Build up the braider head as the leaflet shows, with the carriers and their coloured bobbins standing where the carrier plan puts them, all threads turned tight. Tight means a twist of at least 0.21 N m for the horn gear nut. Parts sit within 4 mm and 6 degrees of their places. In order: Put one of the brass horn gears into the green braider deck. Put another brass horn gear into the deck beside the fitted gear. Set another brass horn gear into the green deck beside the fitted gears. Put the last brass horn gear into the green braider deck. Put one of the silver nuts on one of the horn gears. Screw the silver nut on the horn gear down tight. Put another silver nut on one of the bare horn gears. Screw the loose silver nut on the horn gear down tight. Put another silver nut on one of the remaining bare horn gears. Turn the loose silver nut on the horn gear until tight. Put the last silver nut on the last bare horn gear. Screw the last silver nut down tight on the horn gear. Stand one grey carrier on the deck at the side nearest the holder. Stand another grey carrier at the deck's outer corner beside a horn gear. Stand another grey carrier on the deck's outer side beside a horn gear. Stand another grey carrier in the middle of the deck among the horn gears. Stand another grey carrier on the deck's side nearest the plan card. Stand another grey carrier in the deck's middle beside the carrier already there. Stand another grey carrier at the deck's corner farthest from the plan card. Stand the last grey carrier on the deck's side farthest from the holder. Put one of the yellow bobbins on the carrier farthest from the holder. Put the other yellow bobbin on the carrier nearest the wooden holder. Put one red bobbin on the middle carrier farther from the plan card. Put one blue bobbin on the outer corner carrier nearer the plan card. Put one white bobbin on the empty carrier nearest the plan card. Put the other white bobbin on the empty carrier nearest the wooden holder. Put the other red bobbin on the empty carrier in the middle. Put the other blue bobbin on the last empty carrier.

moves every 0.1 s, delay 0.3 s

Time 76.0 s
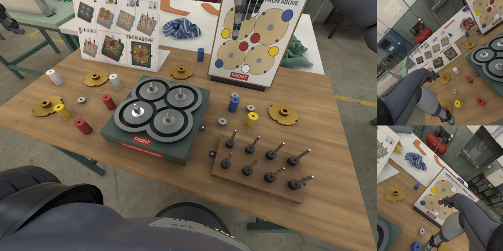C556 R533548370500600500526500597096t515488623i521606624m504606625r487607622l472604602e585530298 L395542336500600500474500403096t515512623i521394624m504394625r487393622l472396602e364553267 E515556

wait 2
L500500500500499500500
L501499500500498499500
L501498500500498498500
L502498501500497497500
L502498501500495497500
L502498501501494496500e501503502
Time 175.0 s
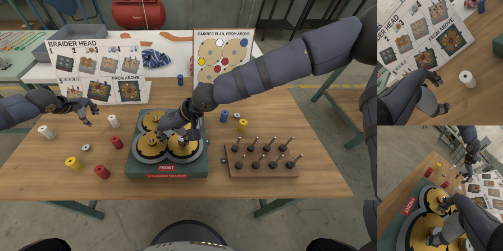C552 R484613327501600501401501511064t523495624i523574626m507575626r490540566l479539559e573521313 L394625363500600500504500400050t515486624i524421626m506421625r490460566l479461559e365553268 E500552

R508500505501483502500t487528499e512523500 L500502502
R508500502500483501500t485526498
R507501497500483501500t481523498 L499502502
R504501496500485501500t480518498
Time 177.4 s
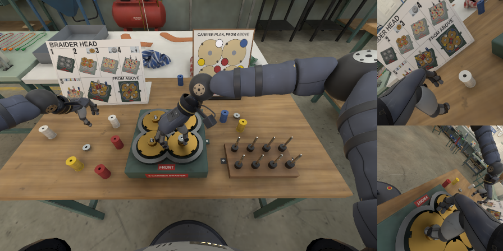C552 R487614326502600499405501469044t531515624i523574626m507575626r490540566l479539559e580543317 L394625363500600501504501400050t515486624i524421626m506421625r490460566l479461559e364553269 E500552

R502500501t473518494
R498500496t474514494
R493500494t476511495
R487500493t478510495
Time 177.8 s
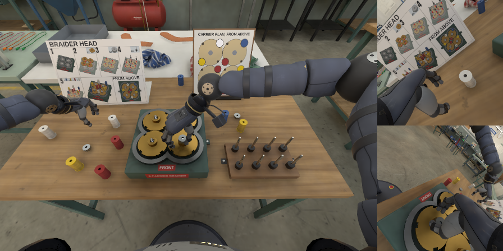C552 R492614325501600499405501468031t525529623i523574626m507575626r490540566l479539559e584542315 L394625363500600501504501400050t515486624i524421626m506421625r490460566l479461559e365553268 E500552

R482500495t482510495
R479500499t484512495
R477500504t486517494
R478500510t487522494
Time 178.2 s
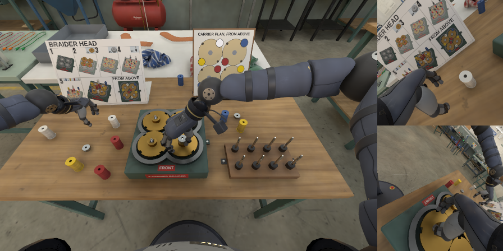C552 R490614320501600500406501467039t512521624i523574626m507575626r490540566l479539559e585541314 L394625363500600500504500400050t515486624i524421626m506421625r490460566l479461559e364553268 E500552

R480500516t487528494
R484500520t485533493
R490500523t482536493e492507503
R496501525502497502500t476532492
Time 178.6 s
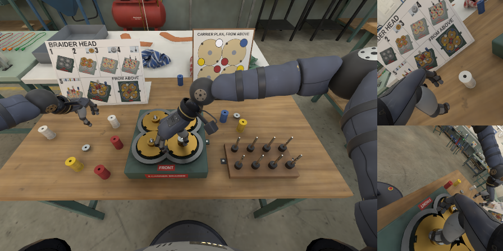C552 R485614322502600499405501468054t521506625i523574626m507575626r490540566l479539559e578542317 L394625363500600501504501400050t515486624i524421626m506421625r490460566l479461559e364553268 E500552

R502501524t474528493
R511504511t490500499
R516500499t508482506
R516498490t511478507 L503496498
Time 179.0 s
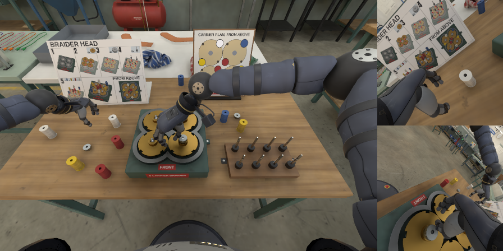C552 R485613328501600501405501468020t507540619i523574626m507575626r490540566l479539559e579542317 L395625363500600501504501400050t515486624i524421626m506421625r490460566l479461559e366553268 E500552

R512499489 L502498499
R507501494t510489503
R506501499t512495501 L499501500
R507501500t511498500
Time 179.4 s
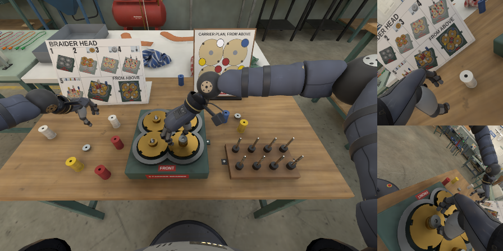C552 R491614327499600501406500466034t505525623i523574626m507575626r490540566l479539559e584544315 L395625363500600500504500400050t515486624i524421626m506421625r490460566l479461559e365553268 E500552

R506500500t505500500 L500499498
Rt499502500
R500500501t496502500
hold
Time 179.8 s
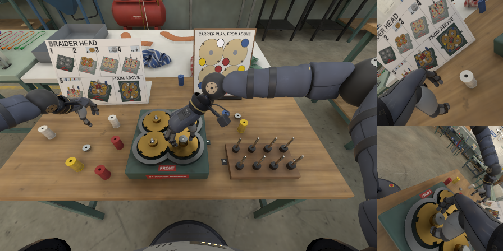C552 R494614327500600501406500466042t518517625i523574626m507575626r490540566l479539559e587544313 L395626363500600500504500400050t515486624i524421626m506421625r490460566l479461559e366553268 E500552

hold
R498499499
R496499498
R493499497e494496502
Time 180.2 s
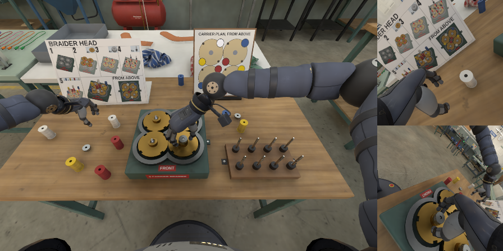C552 R494614327500600501406500466040t515519625i523574626m507575626r490540566l479539559e588544313 L395626363501600500504500400050t515486624i524421626m506421625r490460566l479461559e366553267 E500552

R492500496e494495502
R494500492
R496500487t500505500
R494500486
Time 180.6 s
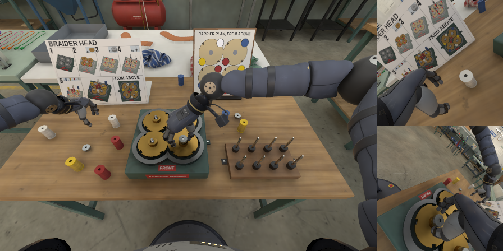C552 R492613326500600501406500466043t515517625i523574626m507575626r490540566l479539559e586543314 L395625363500600500504500400050t515486624i524421626m506421625r490460566l479461559e365553267 E500552

R490501488t504511499
R486501492t505514499
R483501496t504518499
R483501504t500520498
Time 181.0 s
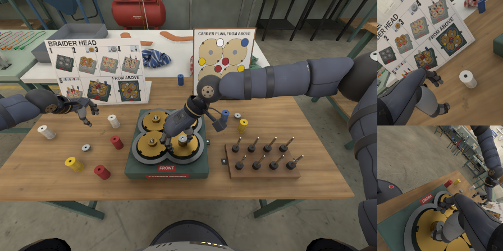C552 R490613322500600501406501466050t512509625i523574626m507575626r490540566l479539559e585542314 L395625363500600500504500400050t515486624i524421626m506421625r490460566l479461559e365553267 E500552

R487501510t495518498
R494501514t493509498e492504503
R501501516t494501499e498503501
R506501513t496496500e501504500
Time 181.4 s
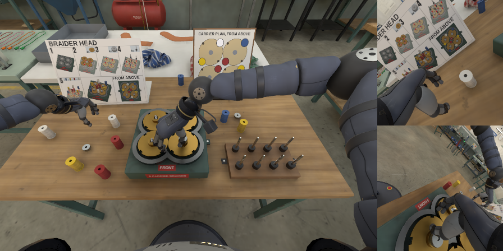C552 R484613322500600501406500466034t521525624i523574626m507575626r490540566l479539559e580542316 L395625363500600500504500400050t515486624i524421626m506421625r490460566l479461559e366553268 E500552

R510501510t497492501
R513500505t499489502
R515501500t500487503
R515501495t502488502 L501499500
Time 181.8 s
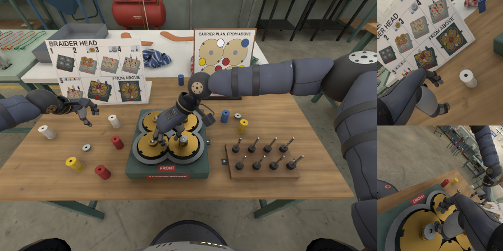C552 R485614327500600501406500466027t514532622i523574626m507575626r490540566l479539559e579543316 L395626363500600500504500400050t515486624i524421626m506421625r490460566l479461559e366553267 E500552

R513501490t505488502
R511501492t509490502
R509501496t511494501
R508501500t508499501
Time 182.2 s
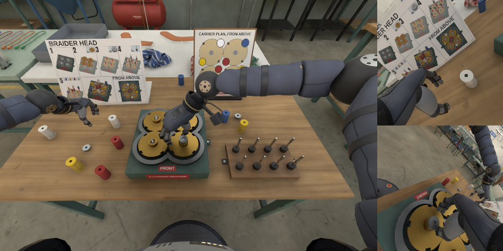C552 R490614327500600501406500466038t507522623i523574626m507575626r490540566l479539559e583544315 L395626363501600500504500400050t515486624i524421626m506421625r490460566l479461559e366553267 E500552

R507500503t501504500
Rt498505500
hold
hold
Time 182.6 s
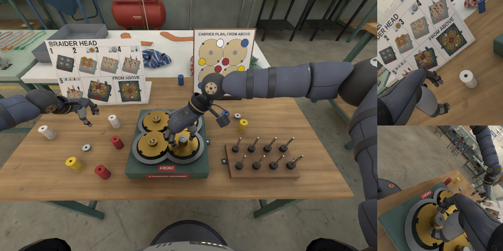C552 R494614326500600501406500466046t518514625i523574626m507575626r490540566l479539559e587544314 L395626363500600500504500400050t515486624i524421626m506421625r490460566l479461559e366553267 E500552

hold
hold
R499500499
R497500498
R495500498e494495502
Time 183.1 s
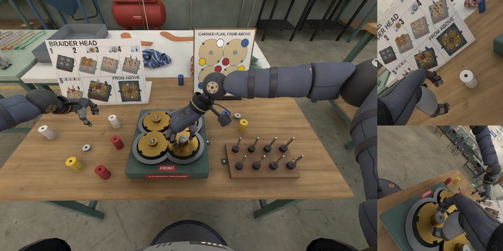C552 R494614327500600501406500466041t516518625i523574626m507575626r490540566l479539559e588545313 L395626363500600500504500400050t515486624i524421626m506421625r490460566l479461559e366553267 E500552

R494499497e494495502
R495499491
R496500485t500503499
R494501484t501506499
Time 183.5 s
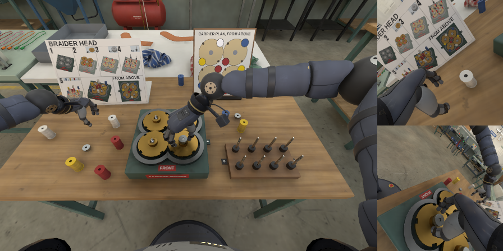C552 R492614326500600501406500466042t515518625i523574626m507575626r490540566l479539559e586543314 L395625363500600500504500400050t515486624i524421626m506421625r490460566l479461559e365553267 E500552

R489500487t501508499
R484500493t500509499
R482501500t499509499
R484501507t497506499
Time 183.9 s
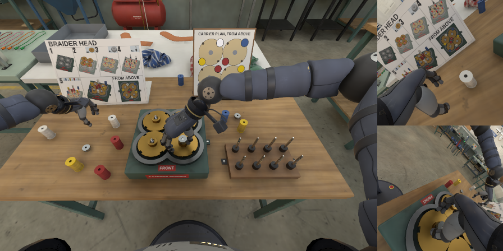C552 R490614321500600501406500466045t516514625i523574626m507575626r490540566l479539559e585542314 L395625363500600500504500400050t515486624i524421626m506421625r490460566l479461559e365553267 E500552

R488500512t495504500e488502504
R494500516t494501500e491503503
R500500518t494498500e495505502
R507501517t495495500e502507500
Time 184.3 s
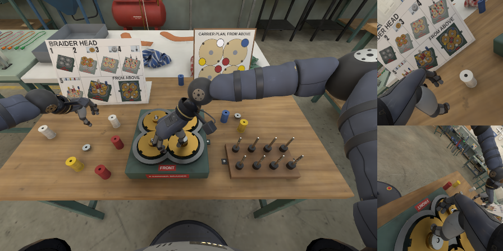C552 R484614321500600500406500466035t519524624i523574626m507575626r490540566l479539559e580542316 L395625363500600500504500400050t515486624i524421626m506421625r490460566l479461559e366553268 E500552

R512501513t499495501e508506498
R516500506t501494501e513502496
R517500500t503495501e515499495
R515500494
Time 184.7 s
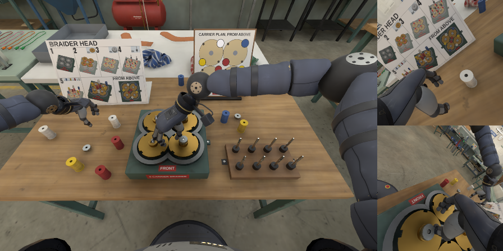C552 R484614328500600501406500466035t512525623i523574626m507575626r490540566l479539559e578544316 L395626363501600500504500400050t515486624i524421626m506421625r490460566l479461559e366553267 E500552

R513501489t505496501
R509501492
R506501497t507500500
R505500500t504502500
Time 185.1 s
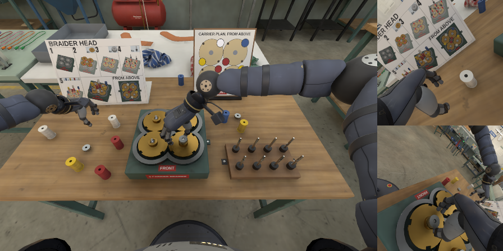C552 R491614327500600501406500466041t511518624i523574626m507575626r490540566l479539559e584544315 L395626363501600500504500400050t515486624i524421626m506421625r490460566l479461559e366553267 E500552

R505500502t501502500
R504500502t498502500
hold
hold
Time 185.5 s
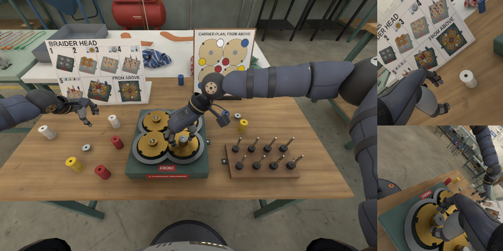C552 R493614326500600501406500466041t517518625i523574626m507575626r490540566l479539559e587544313 L395626363500600500504500400050t515486624i524421626m506421625r490460566l479461559e366553267 E500552

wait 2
Rt500505500i500495500m499495500
Ri500494500m499494500
Rt500505500i500494500m500494500
Rt500505500i500494500m500494500
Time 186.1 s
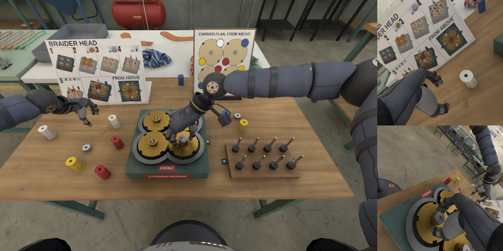C552 R494614327500600501406500466040t515519625i523574626m507575626r490540566l479539559e588544313 L395626363500600500504500400050t515486624i524421626m506421625r490460566l479461559e366553267 E500552

Rt500505500i500494500m500494500
Rt500500499i500499500m500494500
Rt500506499i500496499m500497499
Rt501515496i499492497m500494497r500501498l500501498
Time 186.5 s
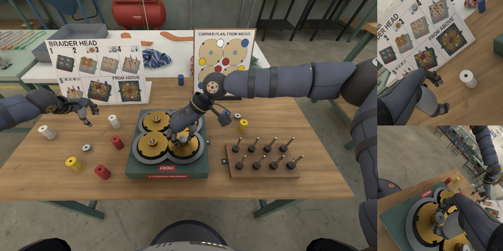C552 R494614327500600501406500466028t515524625i524568626m506567626r490540566l479539559e588544313 L395626363500600500504500400050t515486624i524421626m506421625r490460566l479461559e366553267 E500552

Rt502524493i499488496m500491495r500500497l501500497
hold
R501501500500503500500t501514496i499492498m500495498r500500497l501501498
R500501499500516500500m499494498r500500497l500500498
R500501499500531500500t502514496i498492498l500500498e503465494
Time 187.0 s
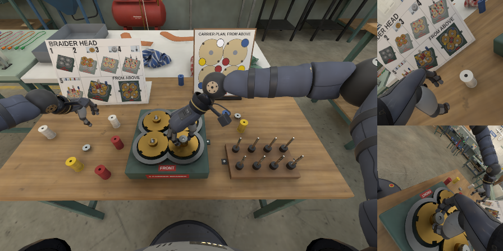C552 R494614327500600501406500466023t515527624i524566625m506565625r490541564l479539558e588544313 L395626363500600500504500400050t515486624i524421626m506421625r490460566l479461559e366553267 E500552

R500501499500532500500t504515496m499493498r500500497l500500498e493451494
R500501499500524500500t506516496r500501498
R500501500500519500500t508517496i499493498m500492497l500501499
R500501500500517500500t508519495i499491498m500491497r500501499l500501499e477462495
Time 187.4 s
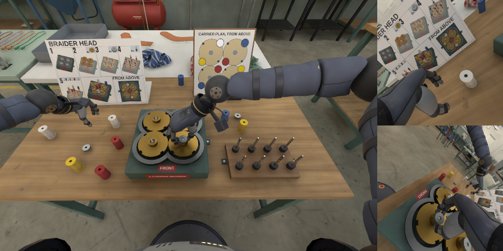C552 R494614327500600501401500490022t512528624i524564625m506565625r490540561l479539555e589537312 L395626363500600500504500400050t515486624i524421626m506421625r490460566l479461559e365553267 E500552

R500502499500516500500t508521494r499501498e484477497
R500502497499517499500t508522493i498490497m500490496l500501499e504506501
R500502497499525499500t509523493i498490497l500501499e522539506
R500502498500535500500t510524493m500489496r500501498l500501499
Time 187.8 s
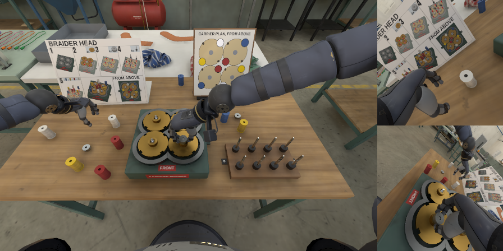C552 R494613327500600501402499521021t512528624i524564625m506564625r490541559l479540553e581519310 L395625363500600500504500400050t515486624i524421626m506421625r490460566l479461559e365553267 E500552

R500502499500541500500
R499502499500545500500t512523493r500501499l500500499
R498502499500547500500e471516514
R498502500500548500500
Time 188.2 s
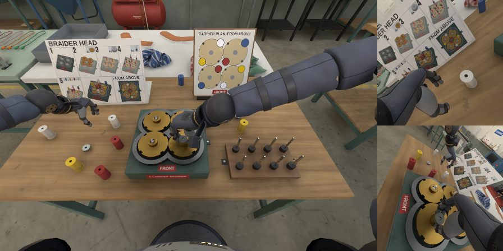C552 R494613326500600500417500555021t511528624i524563625m507566625r490542557l478541552e587529311 L395626363500600500504500400050t515486624i524421626m506421625r490460566l479461559e365553267 E500552

R498502500500548500500t514523492m498487495e455511513
R498502500499548500500
R498502500499548499500t517524492m499488496e453508507
R497501501499548499500e454506504
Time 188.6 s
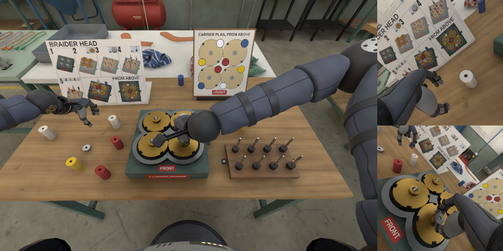C552 R494614327499600501471499596020t510528624i524562625m507565625r490542556l478541551e577538316 L395626363500600500504500400050t515486624i524421626m506421625r490460566l479461559e365553267 E500552

R497502501499538499500
R498502501499519500500
hold
Ri497491497m499488495
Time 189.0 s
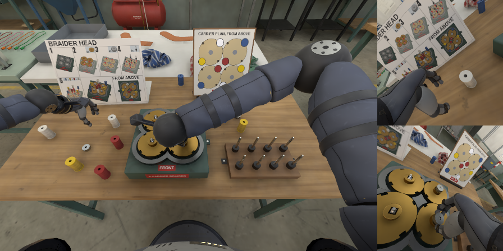C552 R494613327500600501540499591019t508528624i525562625m506564625r490543556l478541551e558540320 L395625363500600500504500400050t515486624i524421626m506421625r490460566l479461559e365553268 E500552

hold
Rt511512498i498495499m499494498
Rt501500500i501500500m501500500
Rt500498500i500502500m500502500
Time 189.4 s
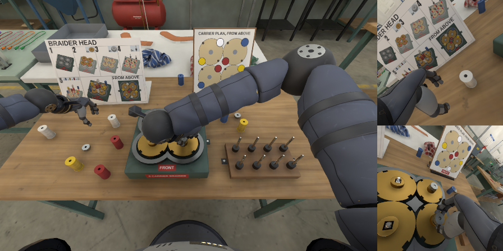C552 R494613327500600501554499584019t506529623i524561625m507565625r490543556l478541551e555542320 L395625363500600500504500400050t515486624i524421626m506421625r490460566l479461559e365553267 E500552

R498501500t501497500i500503500m500503500
Rt502496500i500504500m500504500
Rt505492500i500509500m500508500r500499502l500500501
Rt507487501i500517500m500516500r500499504l501498503
Rt507490501i499513500m500513500l501498505
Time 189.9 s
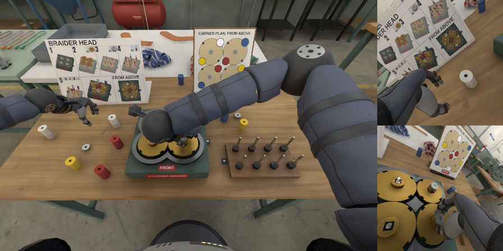C552 R494613327500600501555499584023t504526623i525563625m506567625r490543556l478541551e555542320 L395625363500600500504500400050t515486624i524421626m506421625r490460566l479461559e365553267 E500552

Rt506494501m500506501r500499506l501499503
Rt504499500m500499500l500500502
Rr500499505l500500502
Rr500500502
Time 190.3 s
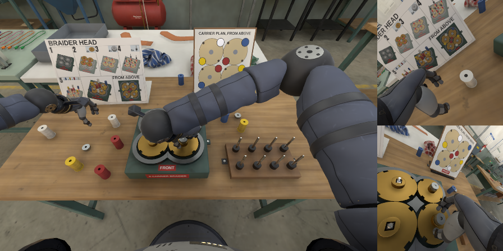C552 R494613327500600500555500584049t511515624i525578625m506581625r490541559l478540554e555542320 L395625363500600500504500400050t515486624i524421626m506421625r490460566l479461559e365553267 E500552

Rr500500502
Rl500500502
R500499500
R500497500
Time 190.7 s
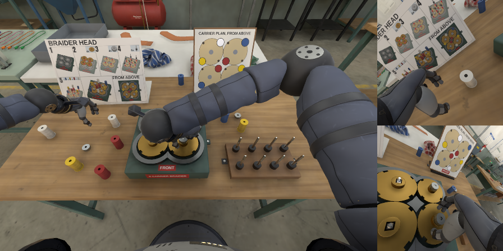C552 R494613327500600500555500584050t515514624i524579625m506580625r490540565l478539557e555542320 L395625363500600500504500400050t515486624i524421626m506421625r490460566l479461559e365553267 E500552

R501491500l501500501
R503482501
R507473505500499500500
R512468509500498500500
R520471514500497500500e527479495
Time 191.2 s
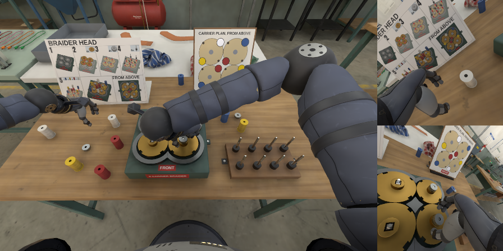C552 R494610327500600500555500584050t515514624i524579625m506580625r490540566l478539559e556541319 L395625363500600500504500400050t515486624i524421626m506421625r490460566l479461559e366553267 E500552

R528479521500496500500e532473491
R535488526500496500500e537475488
R539494529500496500500e541489488
R541498531500497500500e544497487
